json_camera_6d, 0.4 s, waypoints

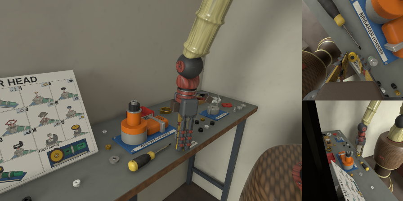R 109 150 678, -3 93 35, -22 -35 91, 32. Camera 411, 3 -93 -36
{"arm": {"position": [0.109, 0.150, 0.678], "rotation": [-0.976, 0.046, -0.214, -0.216, -0.354, 0.910], "gripper": 0.032}}

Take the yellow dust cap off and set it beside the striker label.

{"arm": {"position": [0.109, 0.154, 0.679], "rotation": [-0.973, 0.049, -0.224, -0.226, -0.359, 0.905], "gripper": 0.020}}
